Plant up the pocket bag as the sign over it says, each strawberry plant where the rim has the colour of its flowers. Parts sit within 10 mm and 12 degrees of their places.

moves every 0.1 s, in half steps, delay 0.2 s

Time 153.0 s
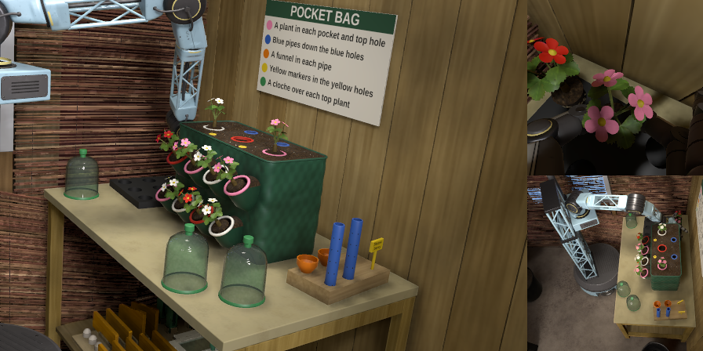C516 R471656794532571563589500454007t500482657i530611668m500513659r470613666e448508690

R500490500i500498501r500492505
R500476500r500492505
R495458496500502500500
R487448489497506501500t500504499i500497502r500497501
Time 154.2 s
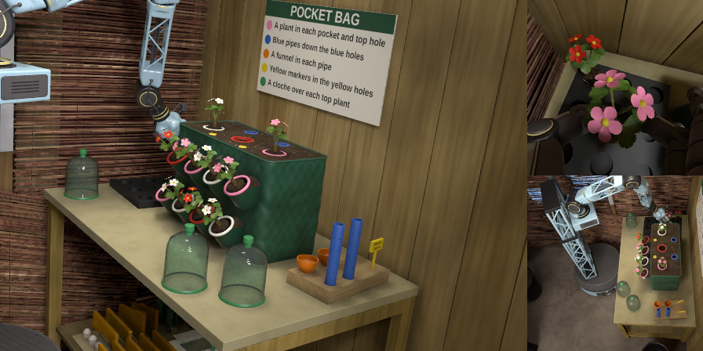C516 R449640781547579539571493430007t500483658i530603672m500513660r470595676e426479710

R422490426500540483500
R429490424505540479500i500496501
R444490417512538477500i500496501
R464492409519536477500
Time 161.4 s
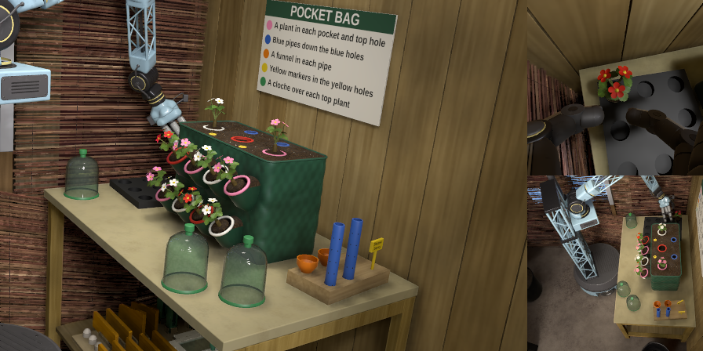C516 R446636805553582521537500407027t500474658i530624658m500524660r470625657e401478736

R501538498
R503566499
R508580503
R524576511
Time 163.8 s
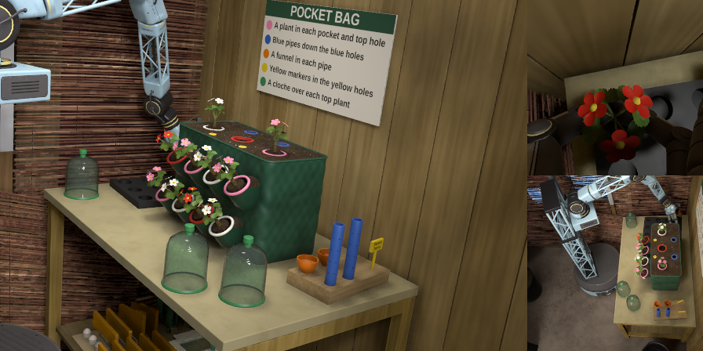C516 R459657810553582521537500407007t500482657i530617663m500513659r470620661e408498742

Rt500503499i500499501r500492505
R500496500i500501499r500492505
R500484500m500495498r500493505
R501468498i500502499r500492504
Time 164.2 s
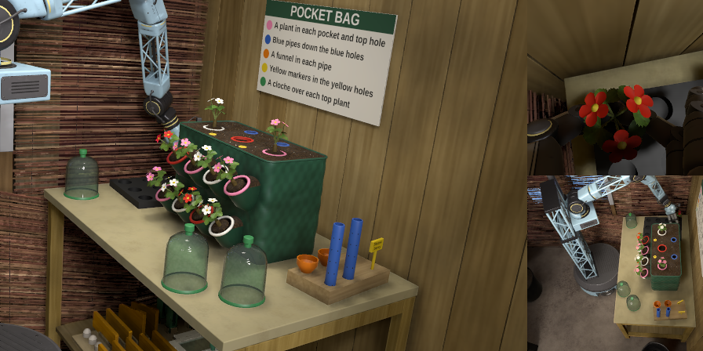C516 R459657810553582521537500407007t500482657i530606672m500513659r470609669e408498742

R502444494r500496502
R507424486500504500500
R515404476500510500500r500497501
R521392463499512502500
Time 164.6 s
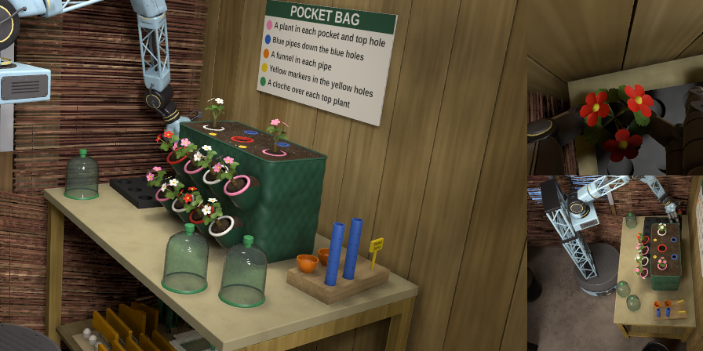C516 R459649810553582521537500407007t500482657i530606672m500513660r470601674e407493740

R526386456499514502500
R529384453500516500500m500494497r500496502
R530386451498518499500
R531388449498516499500
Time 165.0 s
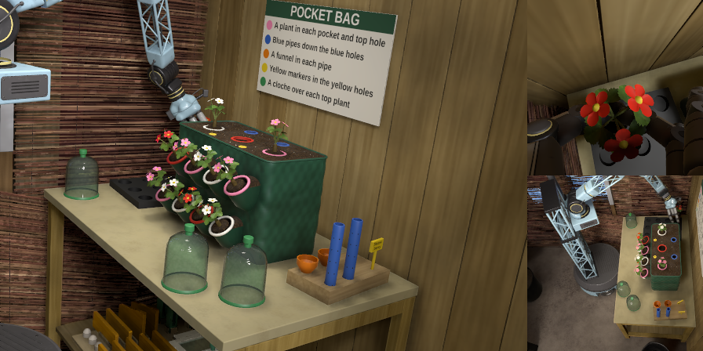C516 R464627802555582517529501404007t500482657i530606671m500513660r470598675e405476732

R534390446497516501500
R534390444499516502500
R535392442500518500500
R536394439500518500500
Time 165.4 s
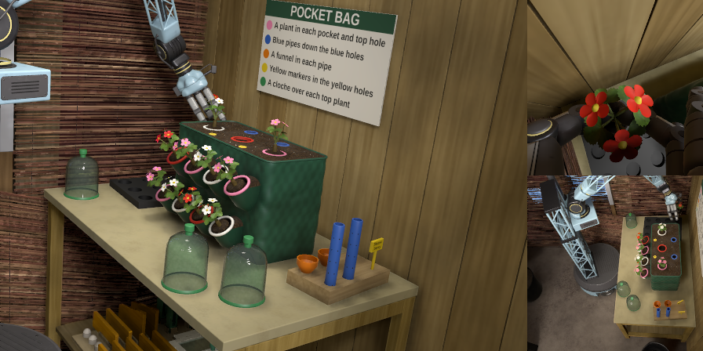C516 R470604791556582510518500402007t500482657i530606671m500512660r470595677e402459720

R540398435498516499500
R543402432497516501500
R542410424499516502500
R542418415500516500500
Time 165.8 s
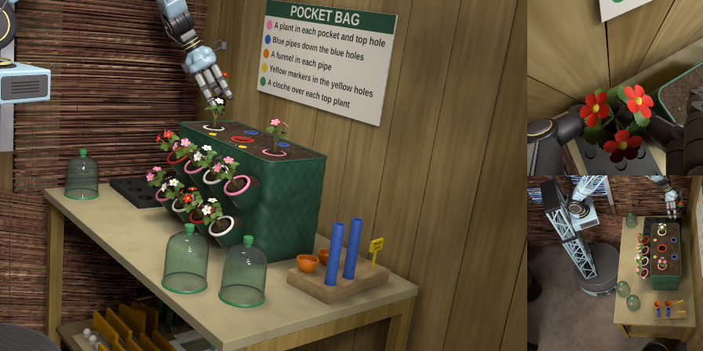C516 R478583779558582504507500400007t500482657i530606671m500512660r470595677e398446706

R545436403500514500500
R546456393498514499500
R545480384500514500500
R541496383500514500500
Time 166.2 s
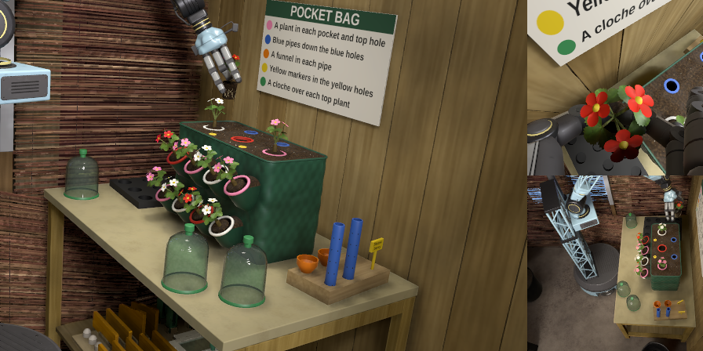C516 R486568760557582498496501400007t500482657i530606671m500512660r470595677e395436692

R537510382500514500500
R534522380497514501500
R530530379497514501500
R525534380498514499500
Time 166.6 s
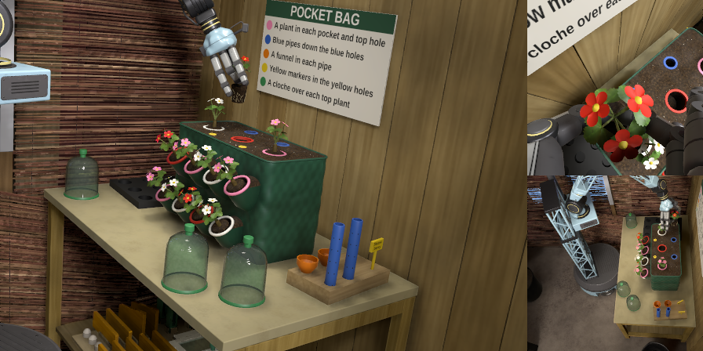C516 R493567739557582494488501401007t500482657i530606671m500512660r470595677e394432683

R518538381500512500500
R514538386500512500500
R512534398500512500500
R508528418498510499500
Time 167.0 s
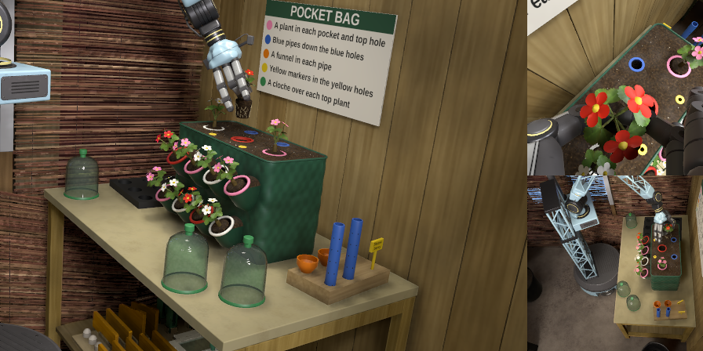C516 R498575711556582488478500403007t500482657i530606671m500512660r470595677e396432677

R505520443498506499500
R502514463500504500500
R502506482
hold
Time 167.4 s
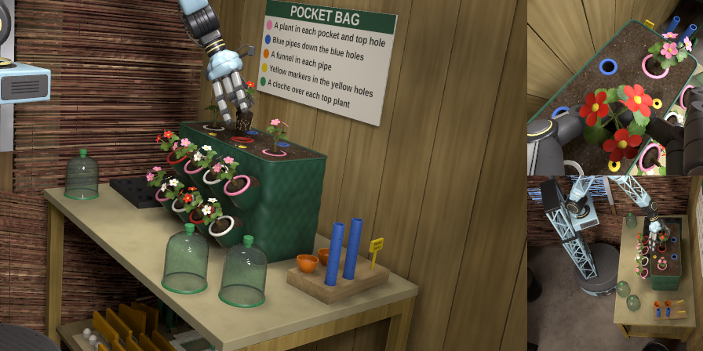C516 R500581696555582484472500404007t500482657i530606671m500512660r470595677e398432675

hold
hold
hold
R498506499497500503500
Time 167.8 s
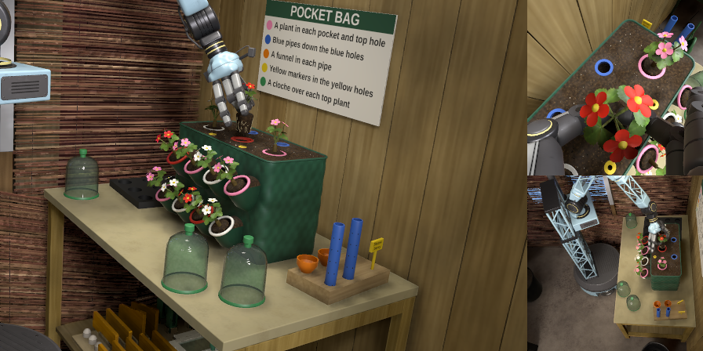C516 R500581695555582484471500404007t500482657i530606671m500512660r470595677e399433674

R497514501494500504500
R499522502494500504500
R500528500
R500534500
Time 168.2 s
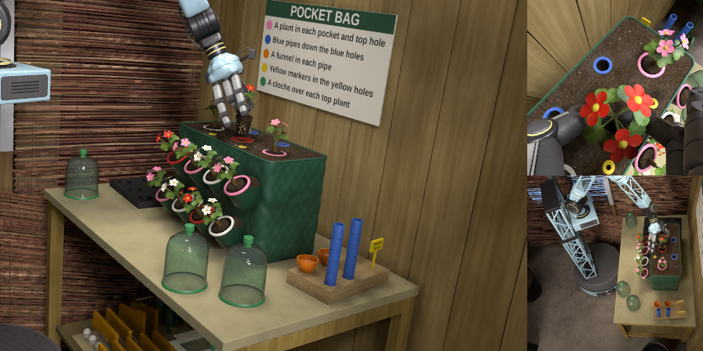C516 R500583695553583482471497404007t500482657i530606671m500512660r470595677e400433675

R498540499
R499550502
R500554500t500502500i500501499m500496498
R499546497t500501500m500498499
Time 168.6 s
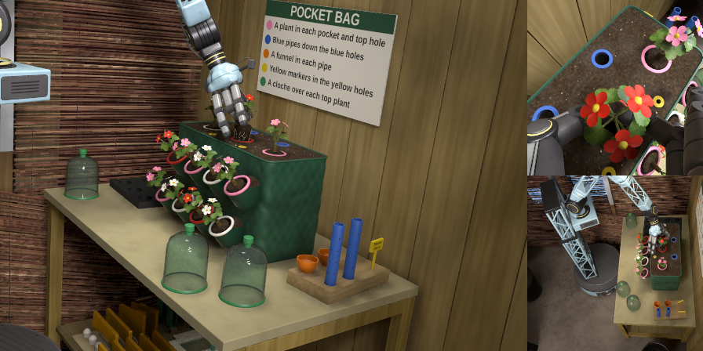C516 R500591695553583481471496404007t500482657i530606671m500512660r470595677e404437678

R498532499t500500499i500501500m500501500
R500516500t500499500
Rm500501500
R500500500t500498500
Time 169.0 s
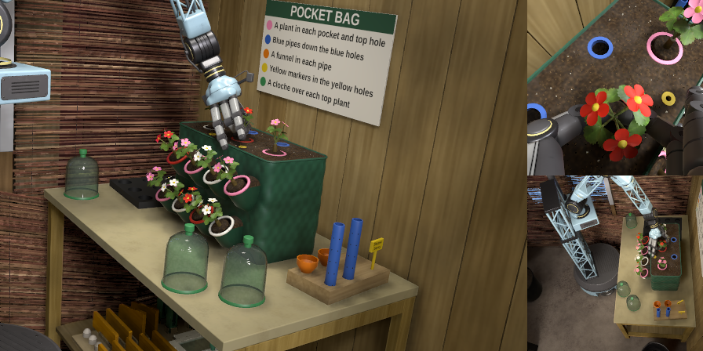C516 R499599695553583481471496404009t500482658i530605672m500514660r470596676e409442682

Rt500496500i500499501m500503500
Rt500492500i500506496m500509500r500506497
Ri500512491m500509500r500513493
Rt500496500i500508494r500519489
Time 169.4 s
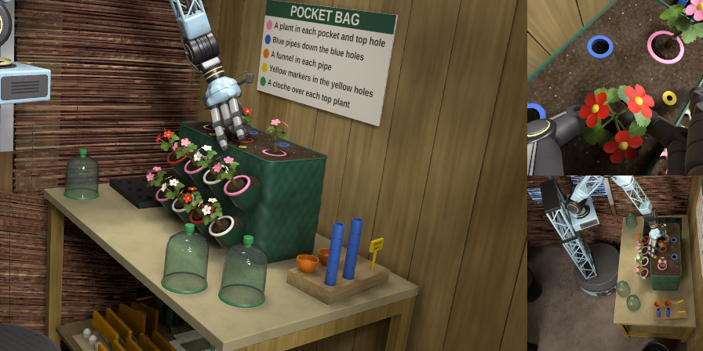C516 R500599695553583481471496404013t500479658i530607671m500516660r470596676e409443682

Rt500499500i500513490r500517489
Ri500511491r500514490
Rr500510492
R493498502r500507494
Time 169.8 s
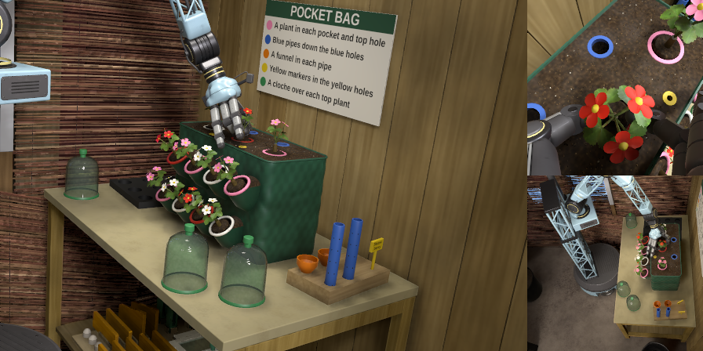C516 R500599695553583481471496404026t500474657i530617664m500523660r470616665e410443682

R477498505i500505496
R462494506
R448490499
R441482492t500497500i500502498m500503500
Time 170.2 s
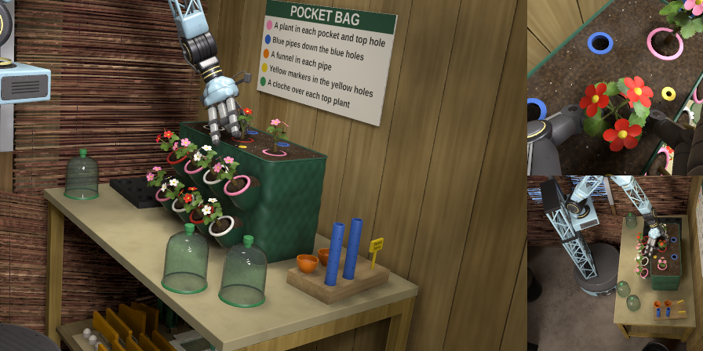C516 R497599695553583481471497404026t500474658i530622659m500524660r470623658e409442682

R446476485502498501500t500494500m500506500
R457464485508496501500t500491501m500509500
R468454482520492503500t500489504m500511504e453452435
R474452484528488504500t500488509m500512509
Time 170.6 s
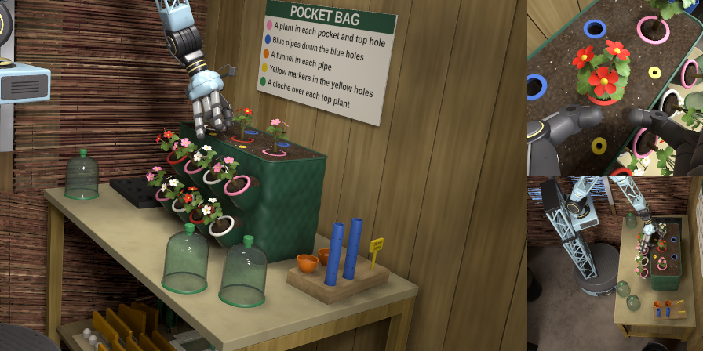C516 R487596694553583482472497404031t500472658i530624657m500526660r470623658e402437681

R483460488525486502500t500489512m500512513
R489470494518488502500t500488514m500509513
R494474500515490501500t500489510m500509509
R493474495515490501500e483484445
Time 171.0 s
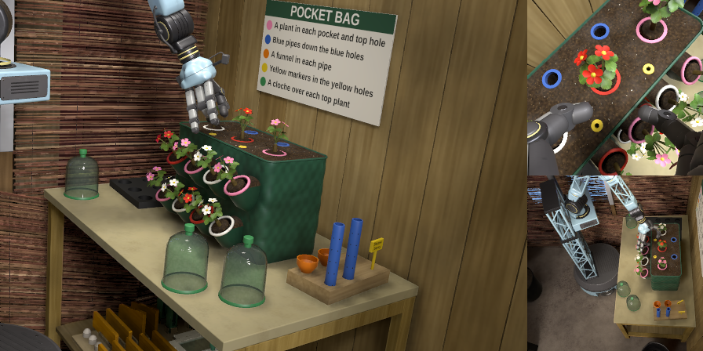C516 R481586692553585500480513403064t500456668i530625657m500543672r470623658e393428668

R492472493515488501500m500503501e481486445
R491460495510484501500e467480450
R491450497504480501500
R492460499497484501500
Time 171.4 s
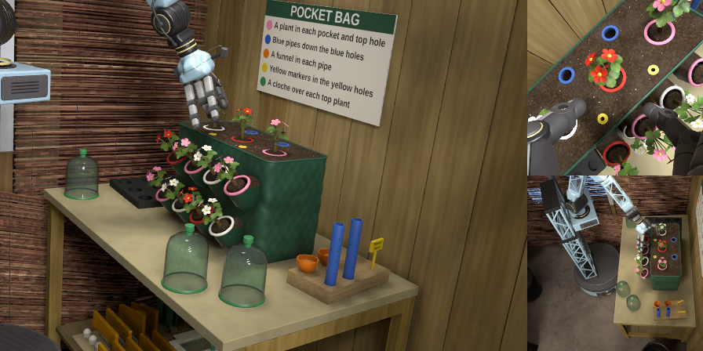C516 R479581691552584512487522403080t500446677i530625657m500550678r470623658e389425657

R494478500496490501500
R499490502494494500500
R501488498494496500500
R497488501494496500500
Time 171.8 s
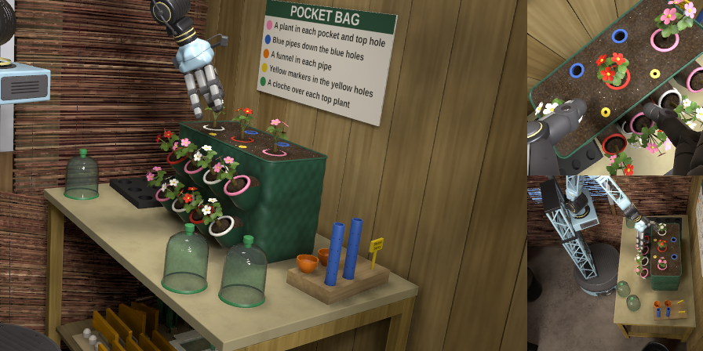C516 R478574691550585516497521402080t500447676i530625657m500550678r470623658e381421655

R497490503493496502500
R500490500493496502500
R500486500493496502500
R497488501494496500500
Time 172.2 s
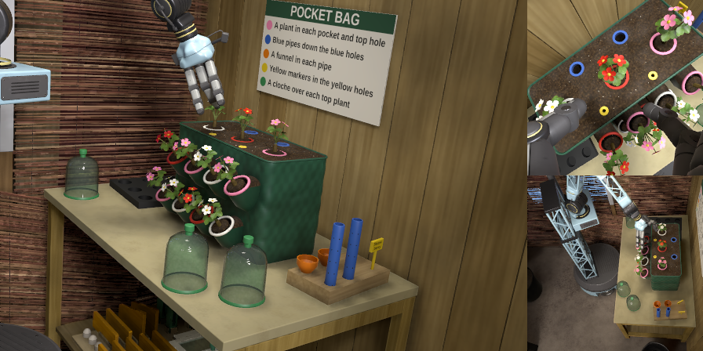C516 R478572691550586514500516401080t500447676i530625657m500550678r470623658e377420662

R496490501494496500500
R499490497494496500500
R497488501491494501500
R497490501491494501500
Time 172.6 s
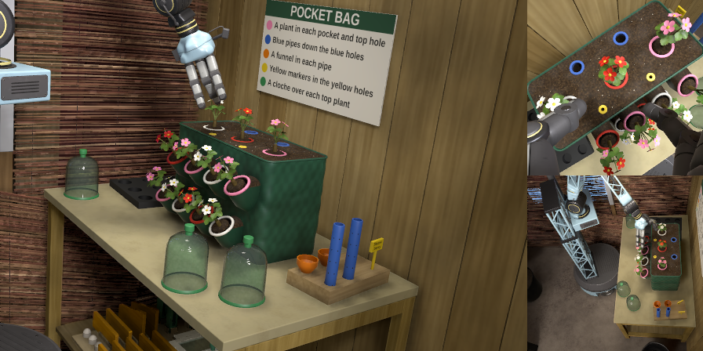C516 R477569691549587512503512401080t500447676i530625657m500550678r470623658e373419669

R497490501489496500500
R501488498489496500500e480502540
R499488502489496502500e479504537
R497490501489496502500e482504534
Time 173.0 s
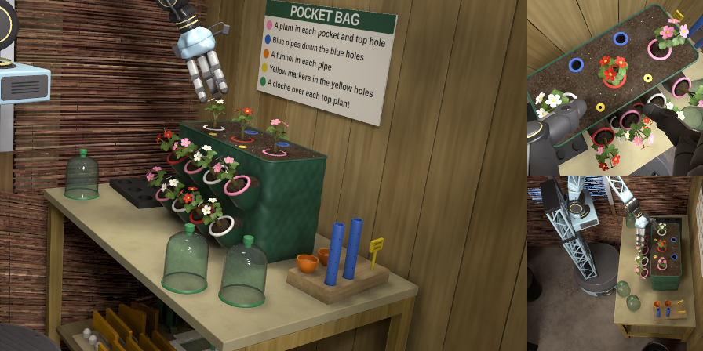C516 R477567691548587508506506400080t500447676i530625657m500550678r470623658e368419676

R498490499489496500500
R498488499487496500500
R498486499487496502500
R499490504489496500500
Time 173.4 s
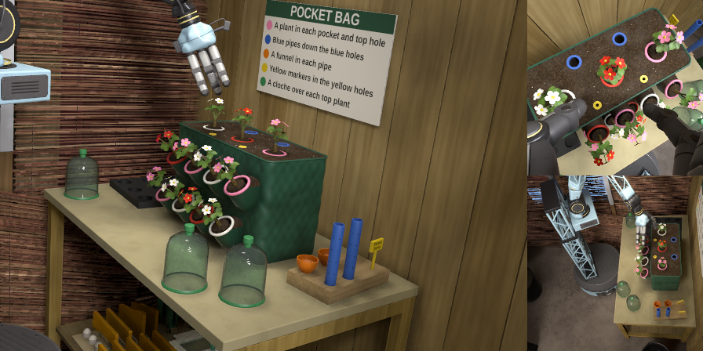C516 R477565691547588503510499400080t500447676i530625657m500550678r470623658e365420683

hold
R501500498
hold
hold
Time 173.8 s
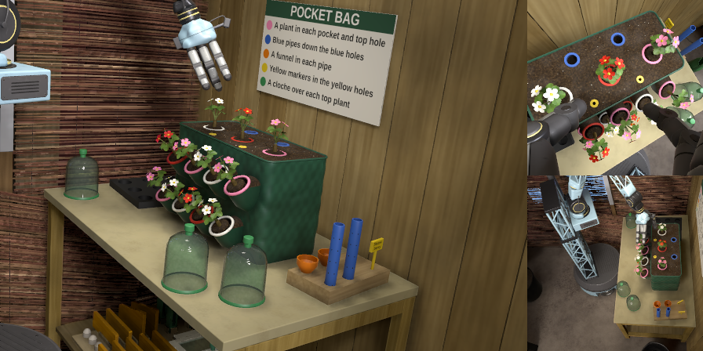C516 R476563691546589499512493401080t500447676i530625657m500550678r470623658e361421689

Rt500497501m500503501
Rt500487503m500513502
Rt500475503m500524502
Rt500467500m500533500
Rt500476498m500524498
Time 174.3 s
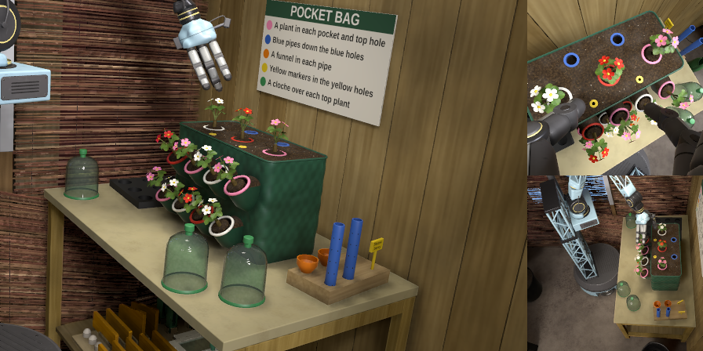C516 R476563691546589499512493401083t500446677i530625657m500552679r470623658e361421689

Rt500486498m500515497
Rt500491497
hold
Rt500497499
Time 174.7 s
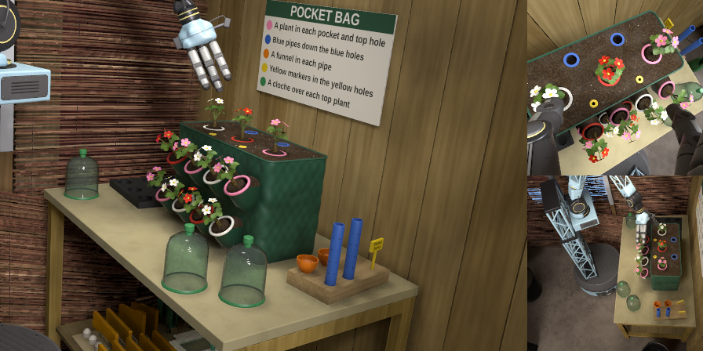C516 R476563691546589499512493401151t500413678i530625657m500587679r470623658e361421689

hold
B500500498
B500500496
B500500494
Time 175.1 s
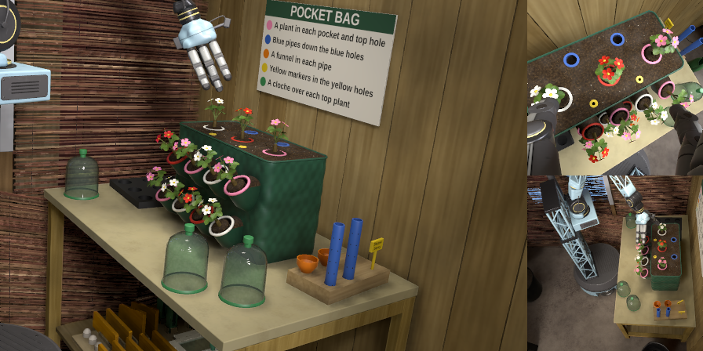C516 R476563691546589499512493401152t500408676i530625657m500590678r470623658e361421689

B500500493
B500500491
B500500490
B500500488
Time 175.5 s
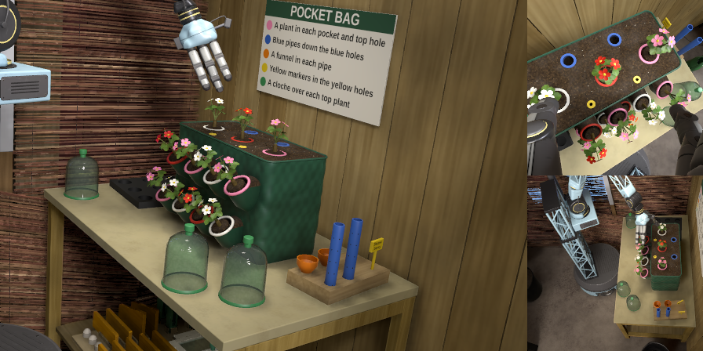C516 R477563689546589498510493401152t500407676i530625657m500590678r470623658e362421688

B500500487
B500500485
B500500484
B500500483
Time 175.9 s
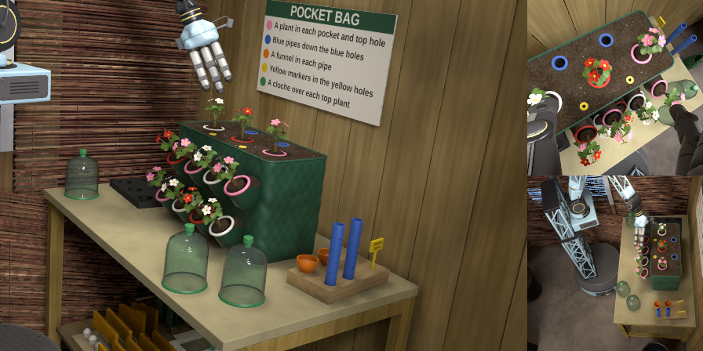C516 R479563684546589497507493401152t500407676i530625657m500590678r470623658e364421687

B500500483
B500500482
B500500482
B500500481
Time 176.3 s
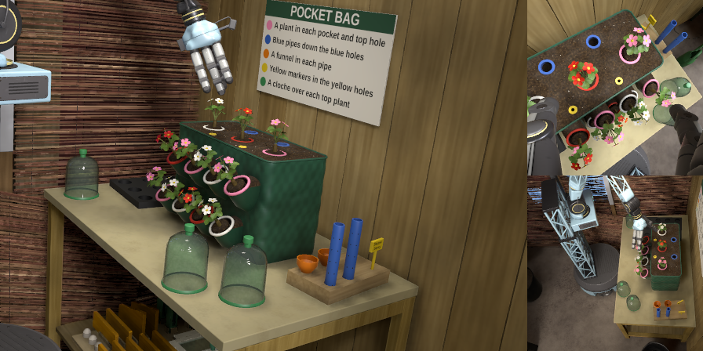C516 R481563677546589495502493400152t500407676i530625657m500590678r470623658e366421685

B500500481
B500500481
B500500482
B500500482
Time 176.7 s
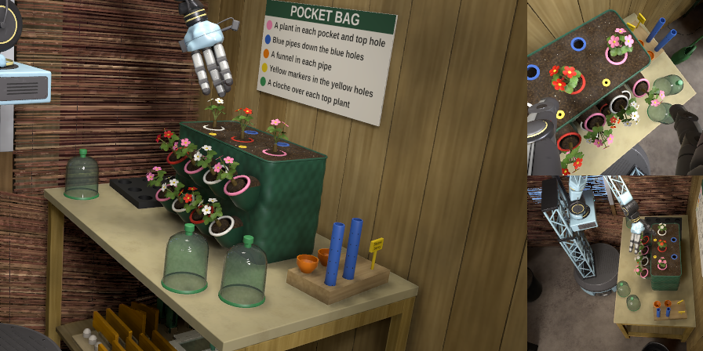C516 R483563668546589492497493400152t500407676i530625657m500590678r470623658e368421683

B500500483
B500500483
B500500484
B500500485
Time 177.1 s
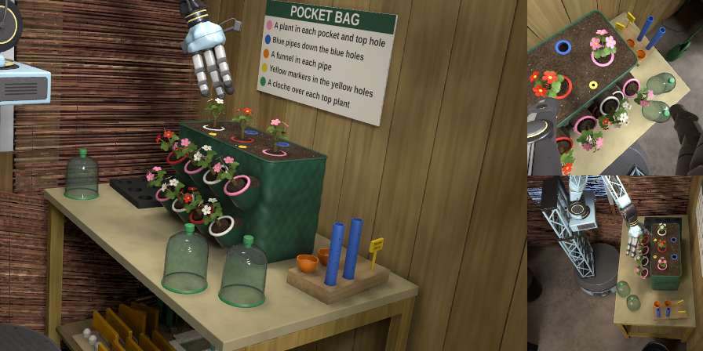C516 R484563661545589490493493401152t500407676i530625657m500590678r470623658e371421681

B500500487
B500500489
B500500490
B500500491
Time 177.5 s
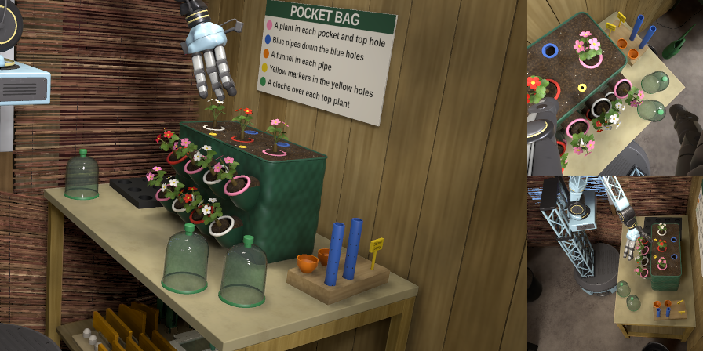C516 R485563653545589488488493401152t500407676i530625657m500590678r470623658e373421679

B500500492
B500500495
B500500497
hold
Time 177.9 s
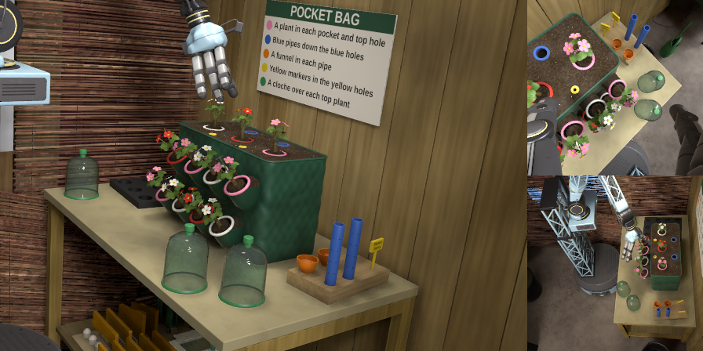C516 R485563649544589487485493401152t500407676i530625657m500590678r470623658e374421678

hold
hold
hold
hold
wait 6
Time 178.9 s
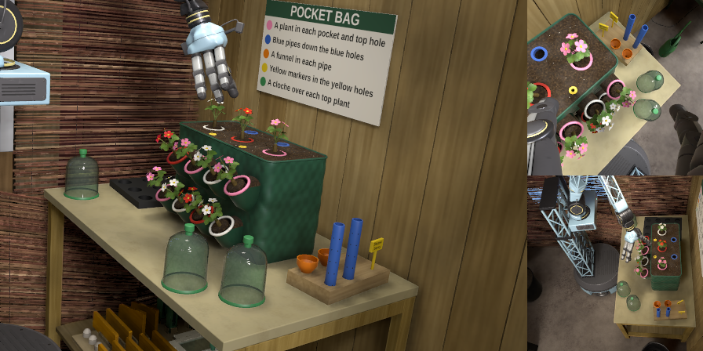C516 R485563648544589487485493401152t500408676i530625657m500590678r470623658e374421677

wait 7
R500502500
R500512500e500512500
R500526500e500528500
R500542500e502542501
R500554500e507546498
R500554500e507548498
